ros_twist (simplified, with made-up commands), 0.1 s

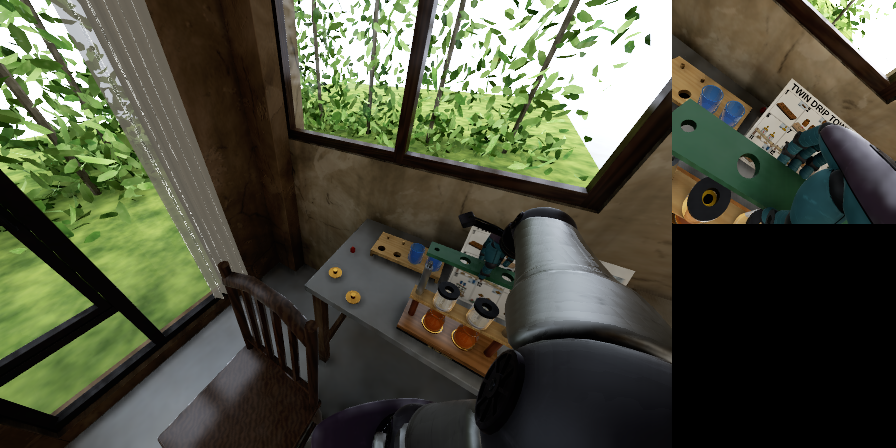R 349 -283 1094, 2 1 -100, 76 -65 1, 46, tips 15 16 124, 22 77 125, 5 77 125, -12 78 121, -27 73 109. Base. Camera 26 141 1529, 78 -11 -62, -14 -99 0

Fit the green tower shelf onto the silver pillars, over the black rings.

twist: {linear: {x: -0.026, y: 0.030, z: -0.038}, angular: {x: 0.05, y: -0.03, z: 0.01}}
gripper: {position: 0.031}
thumb: {thumb_x: 0.000, thumb_y: 0.000, thumb_z: 0.000}
index: {index_x: 0.000, index_y: 0.000, index_z: 0.000}
middle: {middle_x: 0.000, middle_y: 0.000, middle_z: 0.000}
ring: {ring_x: 0.000, ring_y: 0.000, ring_z: 0.000}
little: {little_x: 0.000, little_y: 0.000, little_z: 0.000}
cmd_vel: {linear: {x: 0.000, y: 0.000}, angular: {z: 0.00}}
